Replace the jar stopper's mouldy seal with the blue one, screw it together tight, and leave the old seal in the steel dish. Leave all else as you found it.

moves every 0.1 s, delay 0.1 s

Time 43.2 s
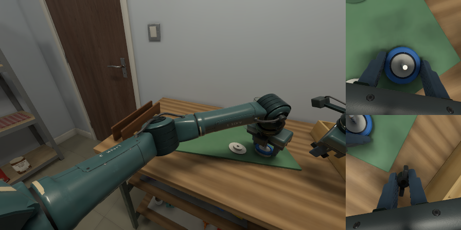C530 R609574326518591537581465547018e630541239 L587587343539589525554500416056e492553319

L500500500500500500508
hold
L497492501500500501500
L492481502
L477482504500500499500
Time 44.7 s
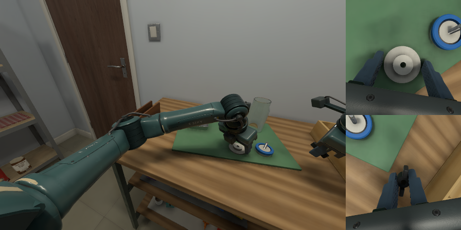C530 R609574326518591537581465547018e630541239 L564588347540588526554500416064e469558328

L500500500500500500460
L500500500500500500460
L500500500500500500468
hold
hold
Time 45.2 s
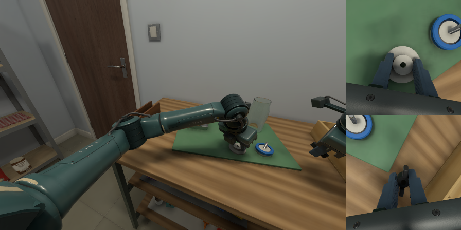C530 R609574326518591537581465547018e630541239 L564588347540588526554500416031e469558328

hold
hold
L500496500
L500487500
L503478498500502500500
L510476494500506500500
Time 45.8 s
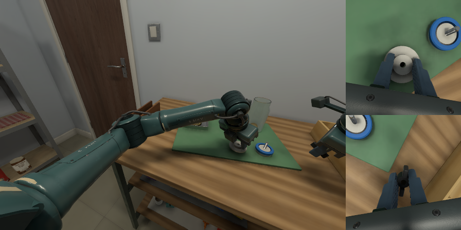C530 R609574326518591537581465547018e630541239 L564583346540588525553500415030e470555329

L518479491500509500500
L524483488500513500500
L525487487500514500500
L520491489500512500500
L514493492500508499500
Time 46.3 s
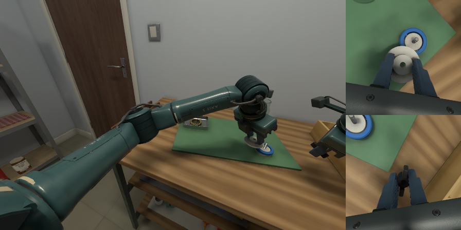C530 R609574326518591537581465547018e630541239 L574575341544588517536500407030e478550327

L507497496500504499500
hold
hold
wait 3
L500500501
hold
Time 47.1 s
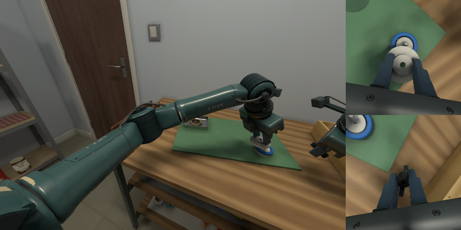C530 R609574326518591537581465547018e630541239 L577574340546588514530500405030e481549325

hold
L509500502
L518501504
L521501505
L519501505
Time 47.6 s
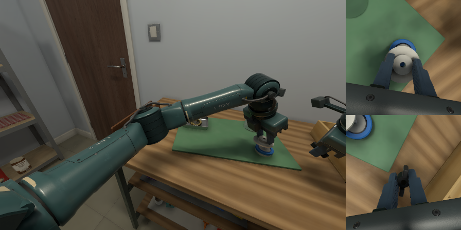C530 R609574326518591537581465547018e630541239 L582574341545588514530500405030e485548324

R500500500 L512502503
L504504501
L500506500
L499508500
L500506500
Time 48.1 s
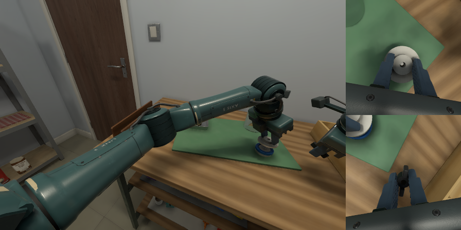C530 R609574326518591537581465547018e630541239 L586576342546588514530500405030e490547321

hold
hold
hold
L500507500
L500513500
L499514500
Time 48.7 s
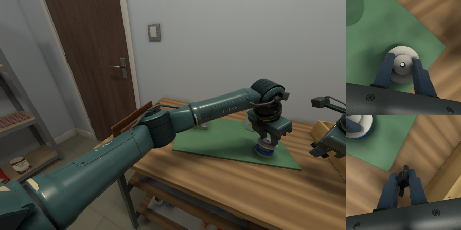C530 R609574326518591537581465547018e630541239 L586579342546588514530500405030e490548321

L500510500
L500505500
hold
hold
L500500500500500500536
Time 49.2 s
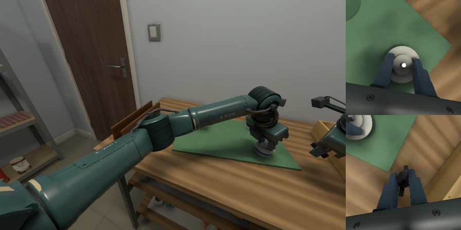C530 R609574326518591537581465547018e630541239 L586583342546588514530500405030e489551321

L500499500
hold
R499500500500499500500
R495500504497495500500 L500499500501500496500
R491501508494490501500 L500498500503500490500
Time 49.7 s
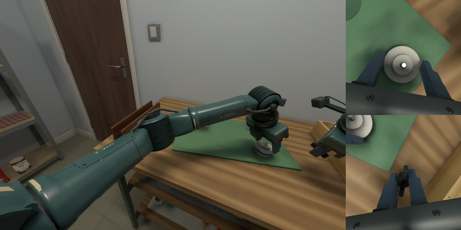C530 R609574326518591537581465548018e630541239 L586583342546588514530500405063e489551321

R488501511492486501500 L499498501505500485500e475523510
R487500511491485501500 L499498500506500482500
R486500511491485500500 L499499500506500481500
R486501511491485500500 L499501500506500480500
R487501511491485501500 L501507500506500481500
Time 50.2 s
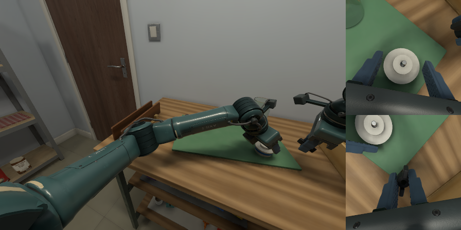C530 R603574331509596526567475570018e626539249 L586582342567571522531500405066e476562325

R488501511491485501500 L502511500506500483500
R488500511491484501500 L501511500505500486500
R487500511491484501500 L500509500503500489500
R487501511491485500500 L500505500502500494500
R487502511491486500500 L501502500
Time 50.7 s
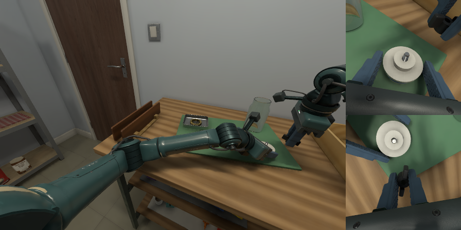C530 R596574337501599510543490590018e618537262 L586586342585546527531500405066e466576323

R486506509494490500500
R486510507497494500500
R492507504
R497502502
hold
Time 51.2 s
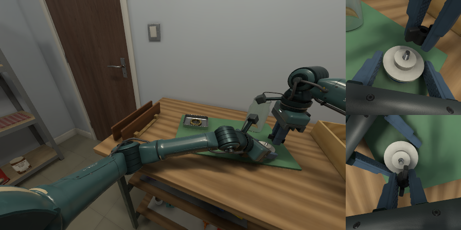C530 R589577341500600501528499596018e610537271 L586586342585544528531500405066e466577323

hold
R495501501499500500500
R491502502
R489502503
R491502503
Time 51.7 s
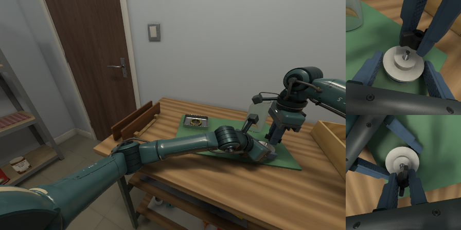C530 R586578342500600500528500596018e609538272 L586586342585544527531500405066e466577323

R495503502
R498504501
R500506500
R500508500
hold
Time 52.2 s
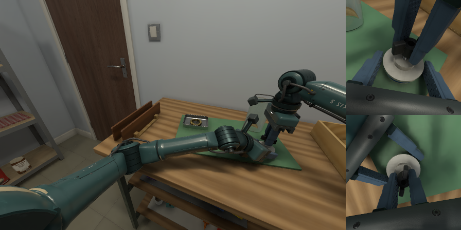C530 R584581343500600500528500596018e608539273 L586586342585544527530500405066e466577323

R500502499
hold
R500500500
L500500500500500500480
R500502500
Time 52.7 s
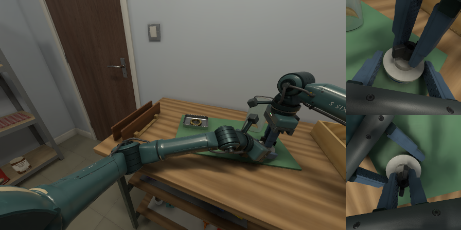C530 R584581343500600500528500596018e608539273 L586586342585544527530500405065e466577323

R500505500500501500500
R500505500500508500500
R500502500500517500500
R500502500500530500500 L500502500
R500502500500539501500 L500504500
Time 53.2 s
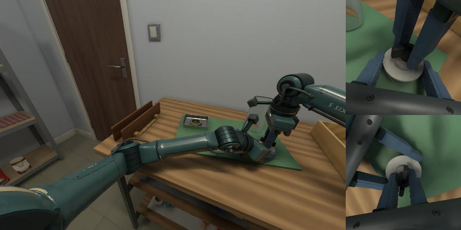C530 R584582343500600500545500589018e609540273 L586586342585544527530500405059e466577323

R500502500500538500500
R500501500500531500500
R500501500500518500500
hold
hold
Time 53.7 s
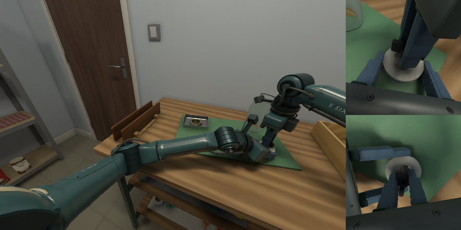C530 R584582343500600500583499555018e609540273 L586586342586543527530500405059e466578323

R500501500500500500530
hold
hold
hold
hold
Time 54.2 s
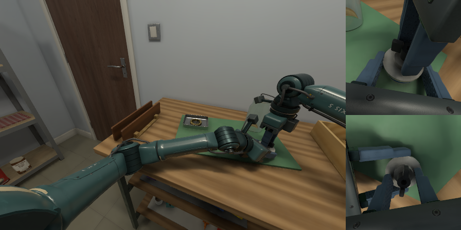C530 R584582343500600500583499555041e609540273 L586586342586544527530500405059e466577323

hold
R500499503500498500500
R499495513500492500500
R499491524500486500500
R505493528500482500500
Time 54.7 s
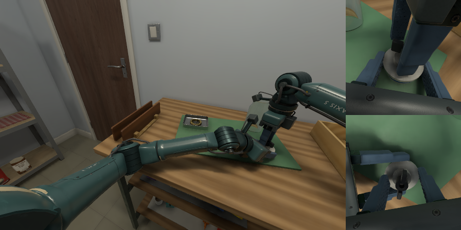C530 R584581346500600500579500562048e607539274 L586586342586544527530500405059e466578323

R512498523500481500500
R518500511500481500500
R521500501501482499500
R519500491501482499500
R513500485500481500500
